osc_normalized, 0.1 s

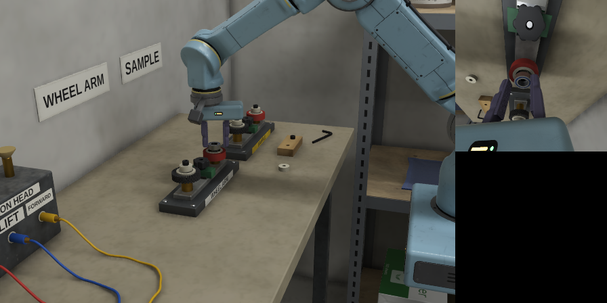R 618 91 935, 1 0 -100, 94 35 1, 34. Camera 191 1119 1337, 33 -87 -36, -94 -34 -3

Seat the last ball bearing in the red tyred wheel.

[0.009, 0.001, 0.004, 0.000, 0.000, 0.000, -0.14]
